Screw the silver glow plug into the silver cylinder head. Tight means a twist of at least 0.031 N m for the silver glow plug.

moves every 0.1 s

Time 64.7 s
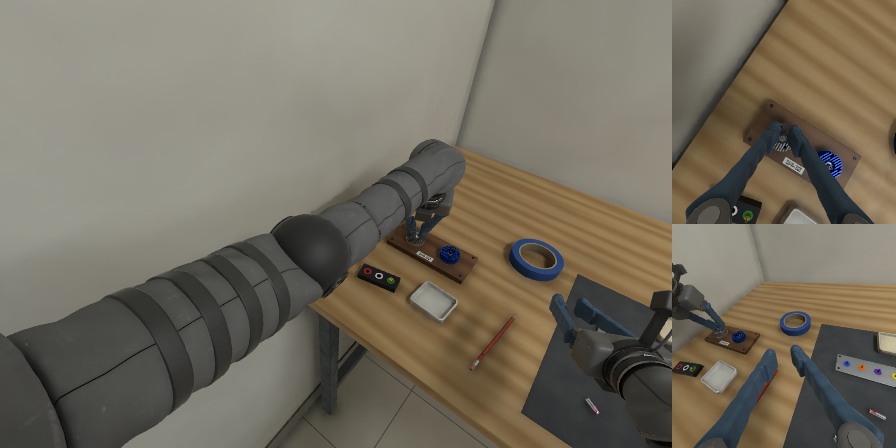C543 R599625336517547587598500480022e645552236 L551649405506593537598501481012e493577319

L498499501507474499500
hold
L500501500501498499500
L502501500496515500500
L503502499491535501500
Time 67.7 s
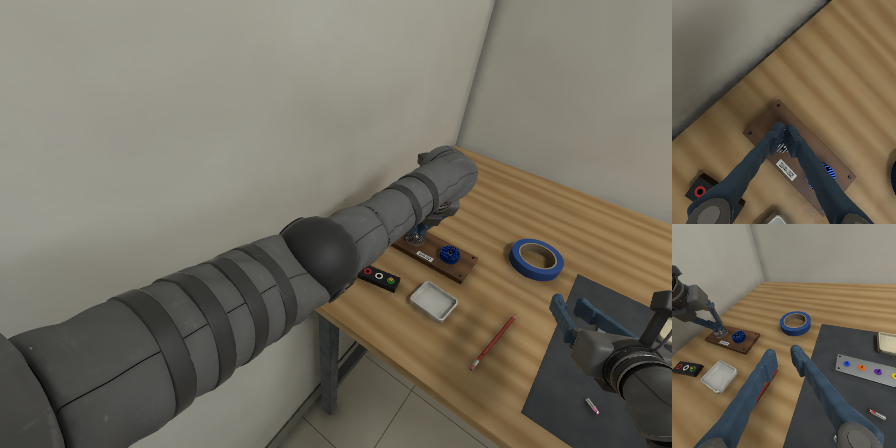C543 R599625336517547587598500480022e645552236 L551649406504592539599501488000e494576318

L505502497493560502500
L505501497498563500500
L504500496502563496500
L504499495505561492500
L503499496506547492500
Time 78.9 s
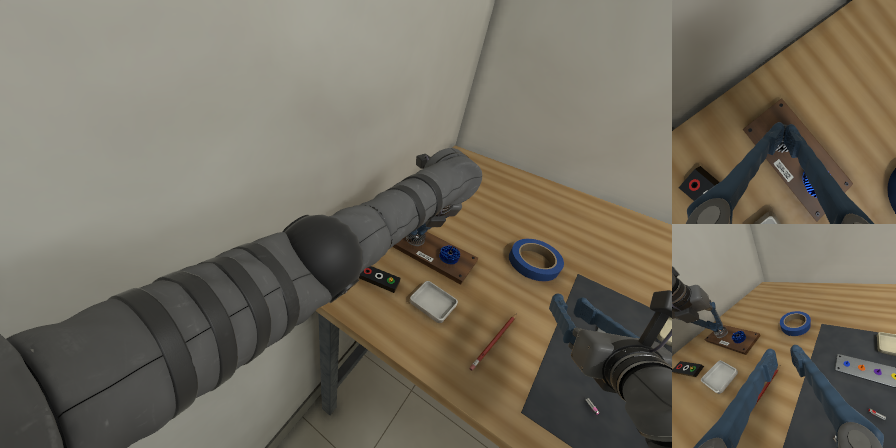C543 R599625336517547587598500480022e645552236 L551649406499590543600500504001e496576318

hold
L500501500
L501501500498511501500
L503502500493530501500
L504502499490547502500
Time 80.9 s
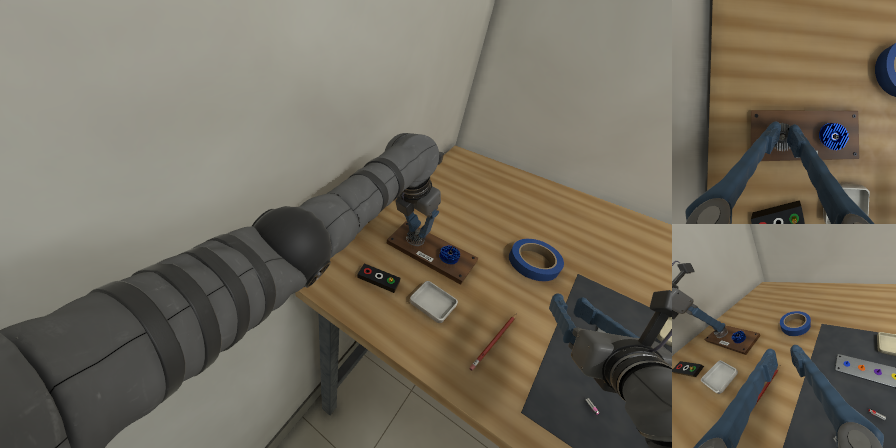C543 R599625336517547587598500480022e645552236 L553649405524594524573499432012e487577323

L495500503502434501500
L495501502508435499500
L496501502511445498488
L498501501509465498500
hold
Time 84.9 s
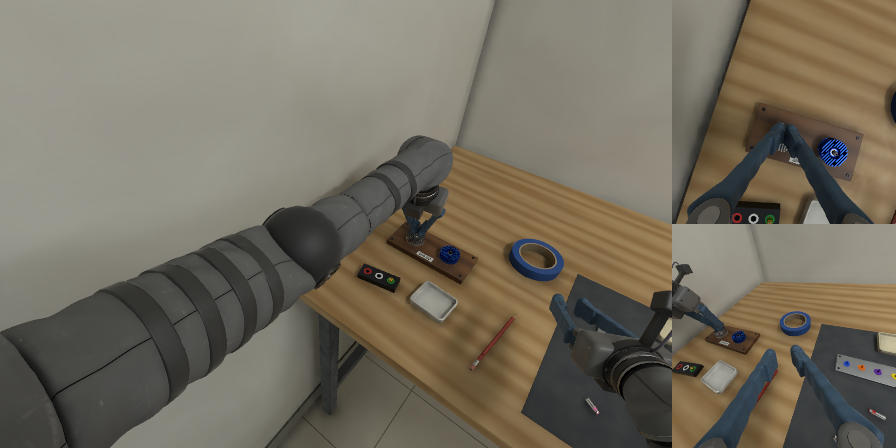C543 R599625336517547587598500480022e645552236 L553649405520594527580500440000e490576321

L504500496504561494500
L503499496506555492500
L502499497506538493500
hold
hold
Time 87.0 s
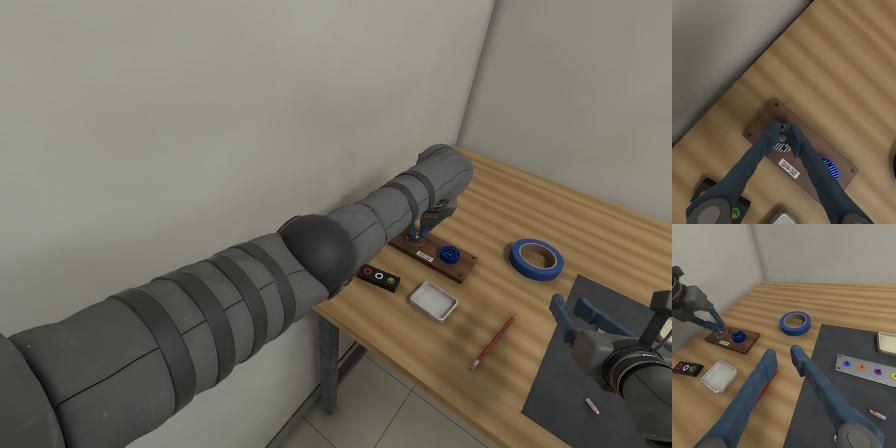C543 R599625336517547586598500480022e645552236 L551649406502592540600501493012e495576318

hold
hold
L500501500
L500501500499501499500
L501502500496514500500
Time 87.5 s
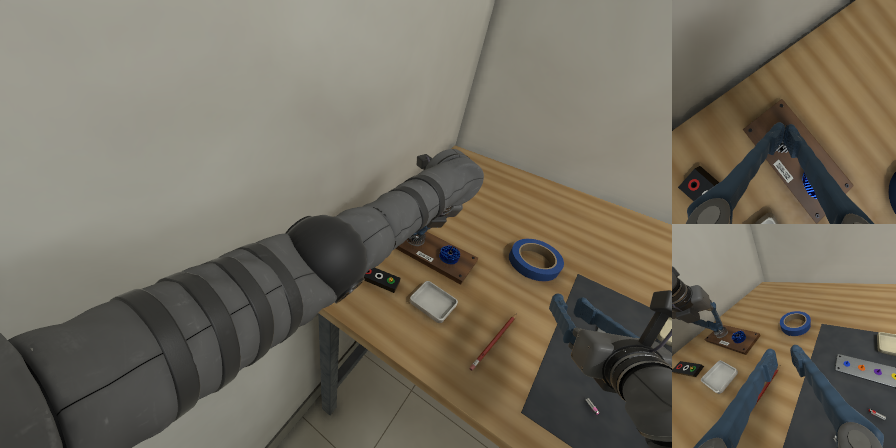C543 R599625336517547587598500480022e645552236 L551649406498590543600500504000e497575317

L503502499492533501500e481504512
L504502498490550502500
L505502497493559502500
L505502497497563501500
L505501496502563497500
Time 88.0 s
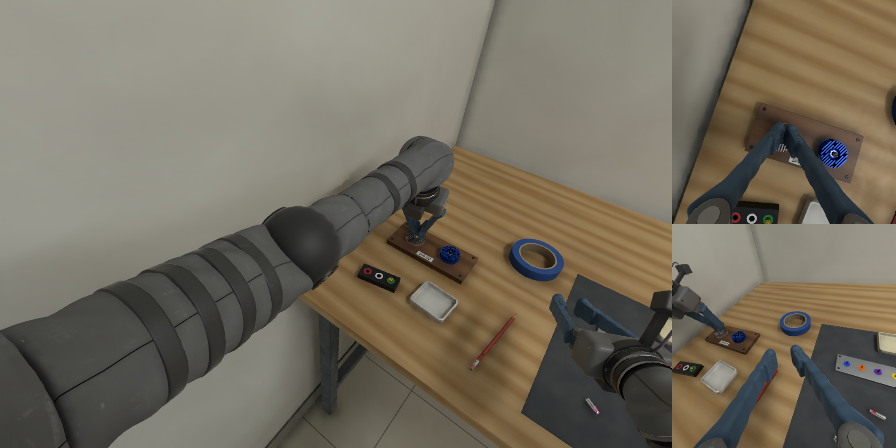C543 R599625336517547587598500481022e645552236 L553649405520594527581500441000e489576322

L504499496505561493500
L503499496506549491510
L502499497504530494506
hold
L501499499501504499500
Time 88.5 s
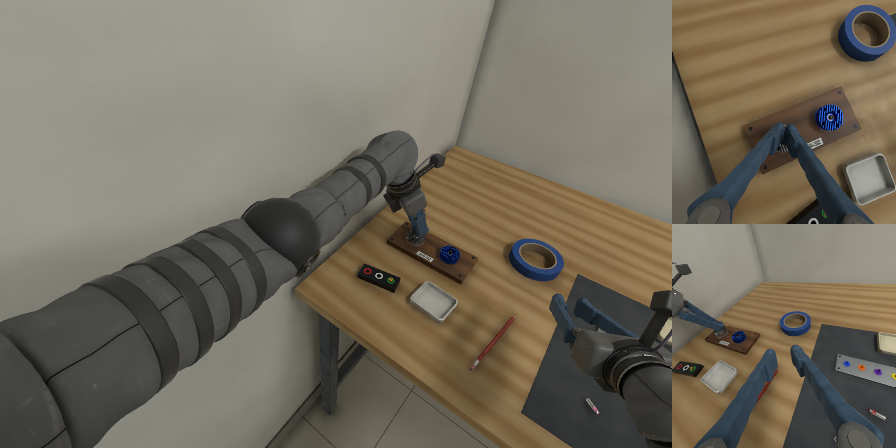C543 R599625336517547587598500480022e645552236 L554649404540590513532500405006e484575325

hold
hold
L499500501498489502500
L498500503496470506500
L498500503494453509500
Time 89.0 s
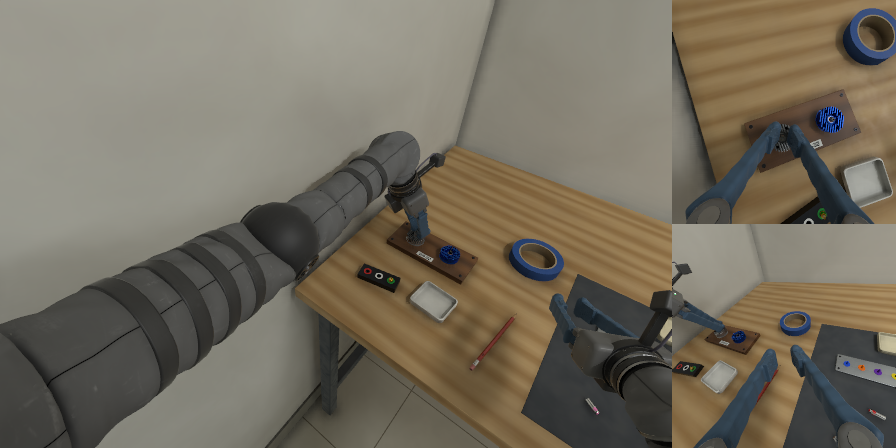C543 R599625336517547587598500480022e645552236 L553649404537591516543499410012e484577325

L497500504495441507500
L496499504498436504500
L494501504504434500500
L495501502509435498488
L496501501511449498500
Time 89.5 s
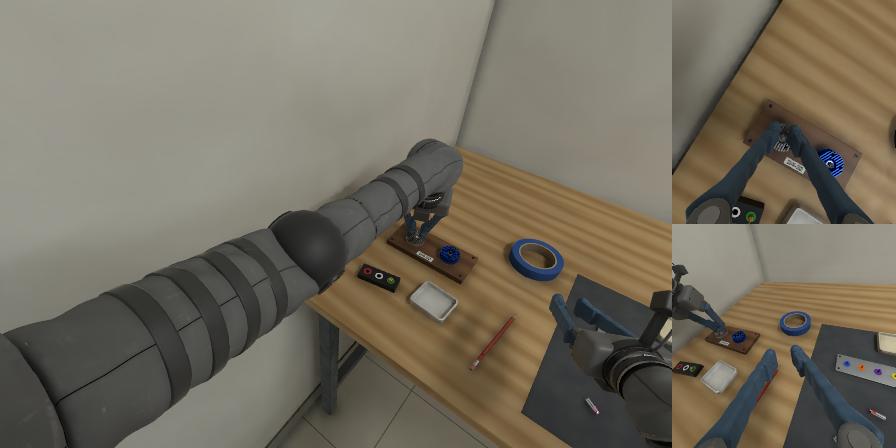C543 R599625336517547586598500480022e645552236 L551649406508593536597501477012e492576320

L498500500508470499500
hold
hold
hold
hold
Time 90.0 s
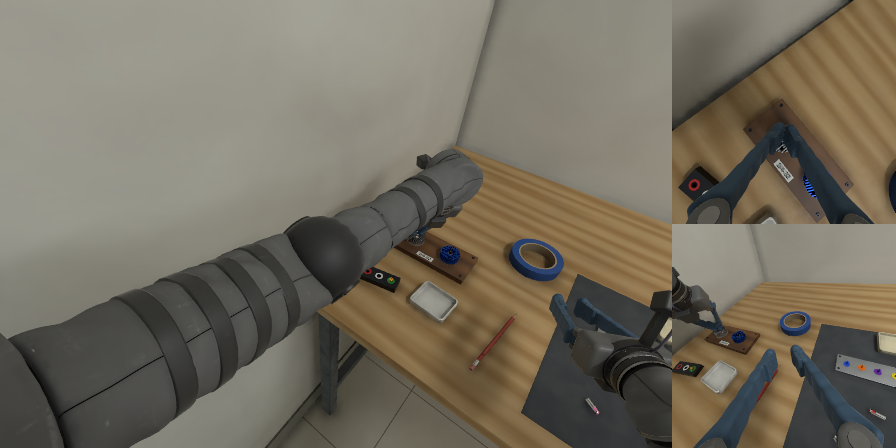C543 R599625336517547587598500480022e645552236 L551649406498590543600500503000e496576317

L501502500497512500500
L503502500492531501500
L504502499490548502500
L505502498492558502500
L505502497496562501500
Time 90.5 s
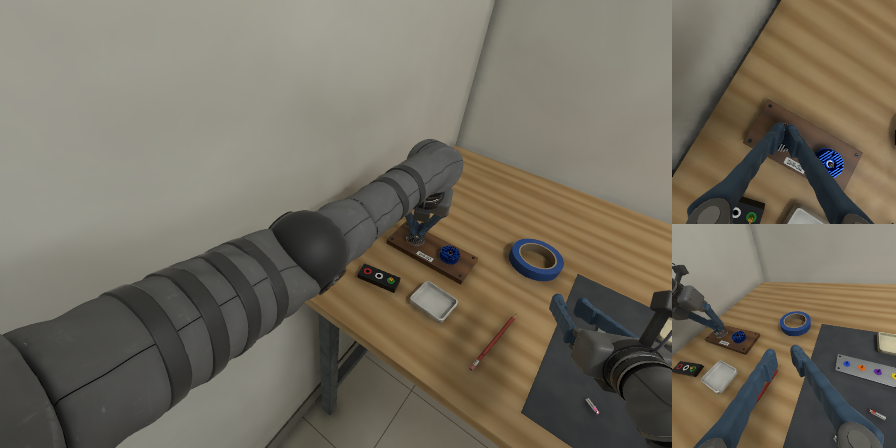C543 R599625336517547587598500480022e645552236 L552649405514594532591501459000e491576321

L505501497501563497500
L504500496505561493500
L503499496506551491510
L502499497505532493506
hold
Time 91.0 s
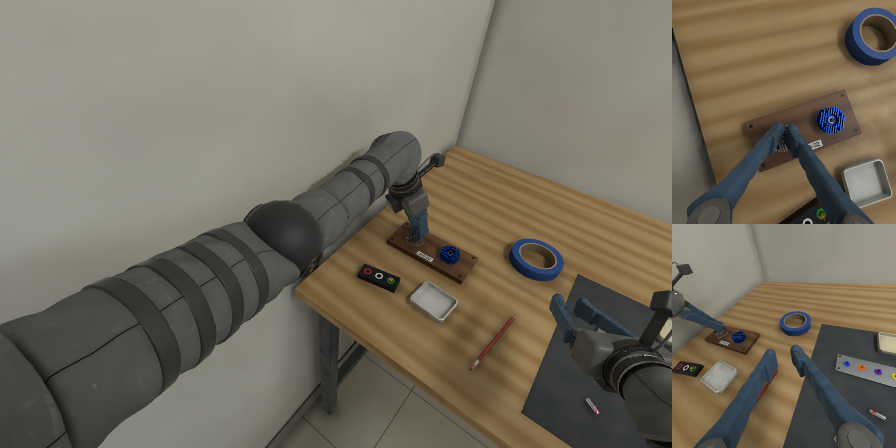C543 R599625336517547587598500480022e645552236 L554649404539591514535499406013e484576325

hold
L500499502499492502500
L499500503496473506500
L498499503495455509500
L497499504496442507500
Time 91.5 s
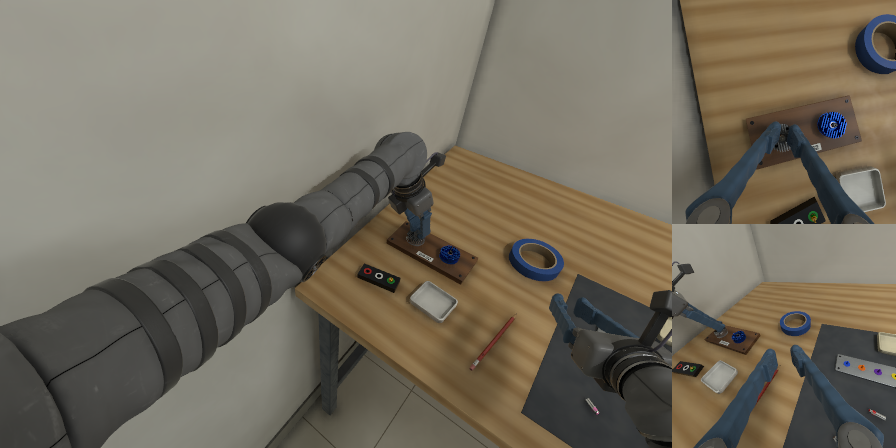C543 R599625336517547587598500480022e645552236 L553649404532593519554499416012e486576324

L496499504498436504500
L495501503503434500500
L495501502509435498500
L496501501511447498488
L497500501508468498500
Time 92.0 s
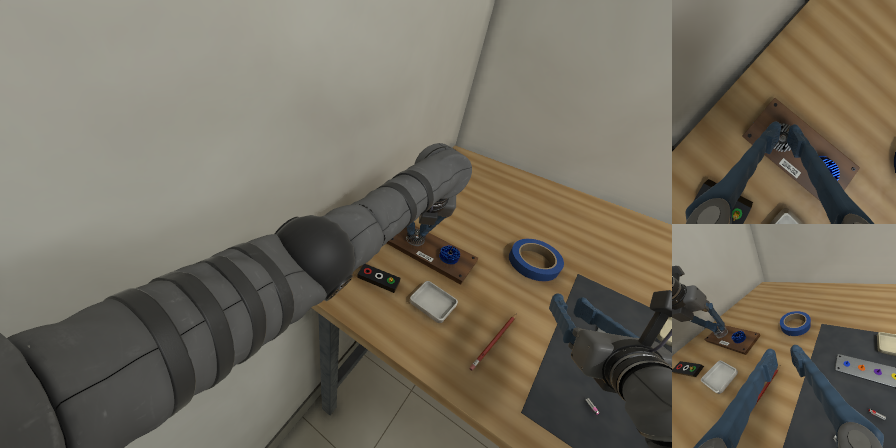C543 R599625336517547586598500480022e645552236 L551649406503592540600501491012e495576318

L499499501504486499500
hold
hold
hold
hold
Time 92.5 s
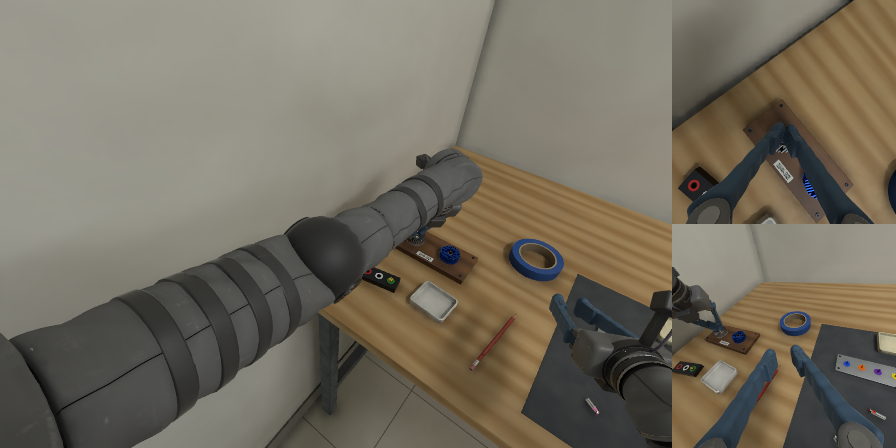C543 R599625336517547587598500480022e645552236 L551649406499590543600500504000e497576317

hold
L501502499497510500500
L503502499493529501500e484504510
L504502498490546502500
L505502498492558502500
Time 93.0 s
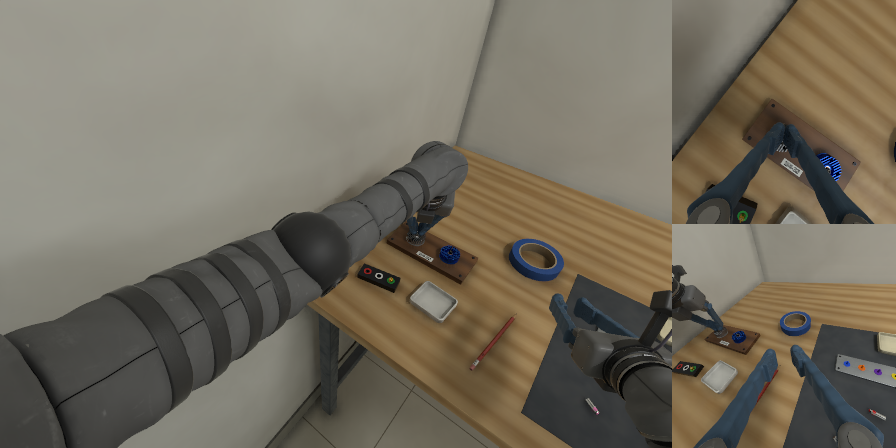C543 R599625336517547587598500481022e645552236 L552649406510593534595501469000e493576320

L505502497496563501500
L504501496501563498500
L504500496505561493500
L503499496506552491500
L502499497505533493500
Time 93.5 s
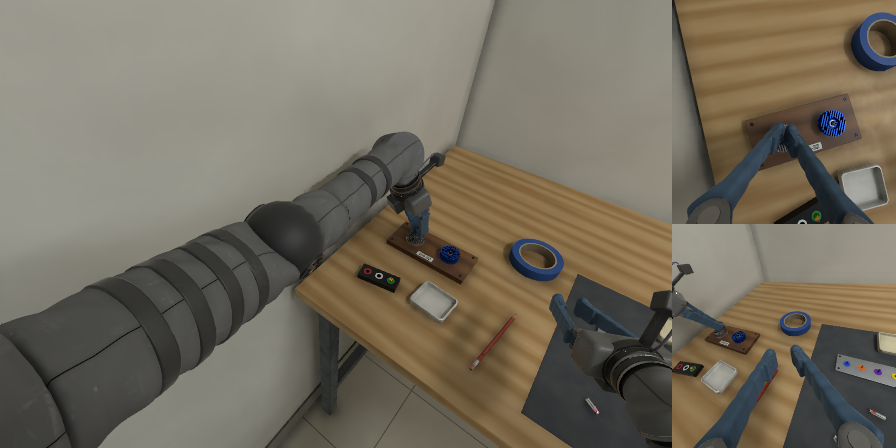C543 R599625336517547587598500481022e645552236 L553649404538591515539499408000e485576324

L501499498503516497500
hold
hold
hold
L500500500
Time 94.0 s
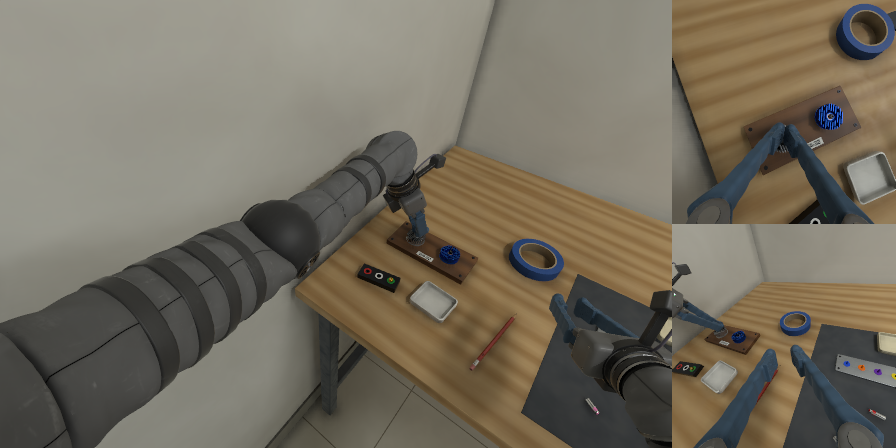C543 R599625336517547587598500480022e645552236 L554649404541590514531500405000e483576325

hold
hold
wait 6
L500500500500500500510
L500500500500500500506
hold
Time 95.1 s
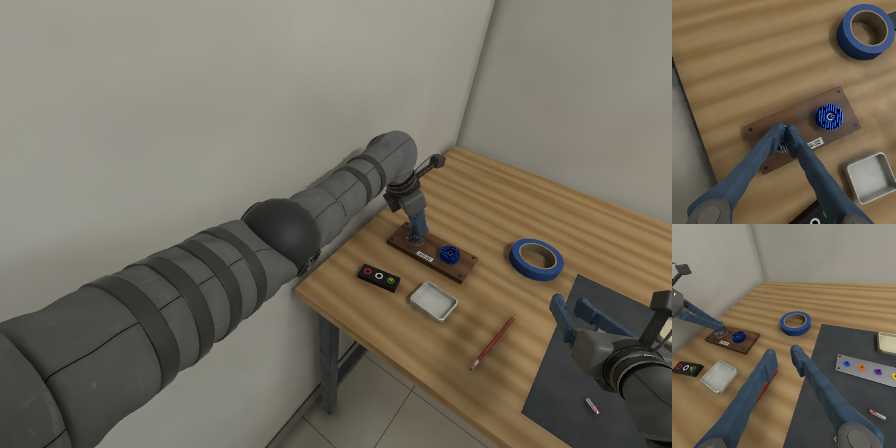C543 R599625336517547587598500480022e645552236 L554649404541590514531500405003e484576325

hold
hold
hold
L500500501499491502500
L499500502496474505500
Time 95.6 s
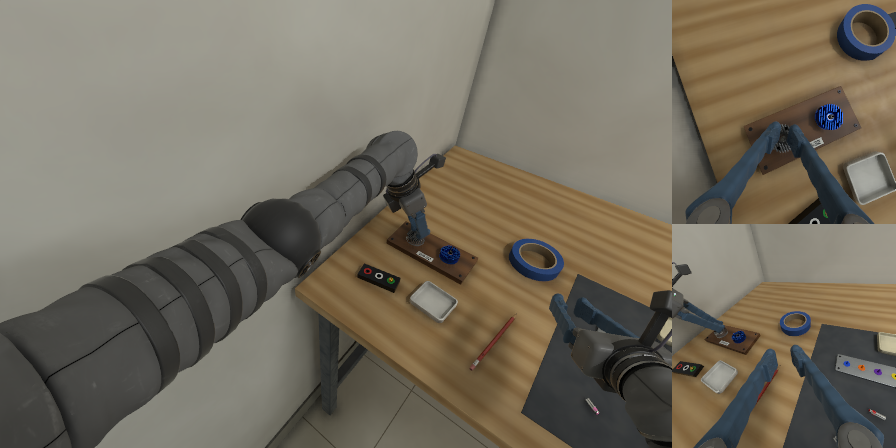C543 R599625336517547587598500480022e645552236 L553649404540591514533500406012e484576325

L498500502495457508500
L497499503495444507500
L496499503497437504500
L495500503502434501500
L495501503508435499500
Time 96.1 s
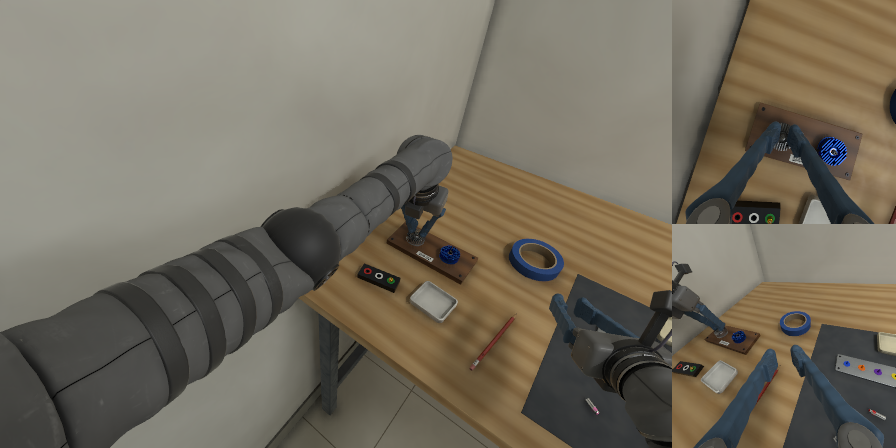C543 R599625336517547586598500480022e645552236 L552649405515594530590500456012e491576321

L495502502511445498488
L497500501509465498500
hold
L499500500
hold
